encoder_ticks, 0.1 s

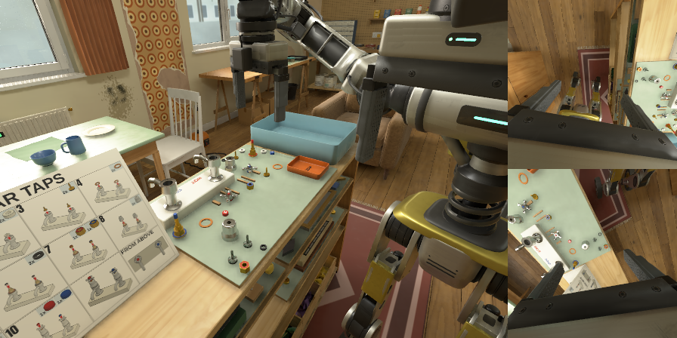R joints -4 118 30 112 -55 100 -146, 321 -337 357, 0 0 -100, 0 100 0, 110. L joints 132 10 -101 78 -50 96 -114, 404 -1 390, 0 0 -100, 0 -100 0, 110. Torso joints 467. Base. Camera 648 60 513, -53 -68 -50, -78 63 -4
1997,3386,2389,3328,1426,3183,389,110,3545,2160,899,2932,1484,3142,753,110,467,0,0,2048

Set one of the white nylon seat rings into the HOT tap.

2042,3340,2360,3350,1401,3211,422,110,3545,2158,899,2932,1485,3142,754,110,467,0,0,2048
